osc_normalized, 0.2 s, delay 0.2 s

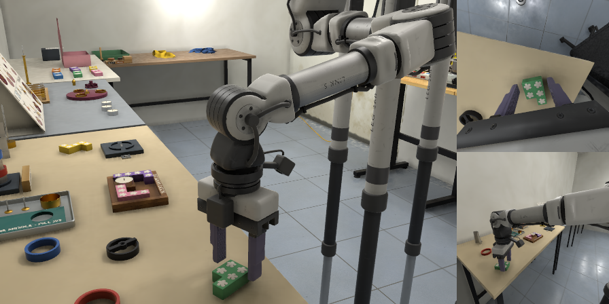R 456 520 28, 1 0 -100, -72 69 0, 57. Base. Camera 483 1067 392, -3 -94 -33, -100 3 -1

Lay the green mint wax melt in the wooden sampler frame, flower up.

[0.000, 0.000, 0.000, 0.000, 0.000, 0.000, 0.32, 0.000, 0.000, 0.000]
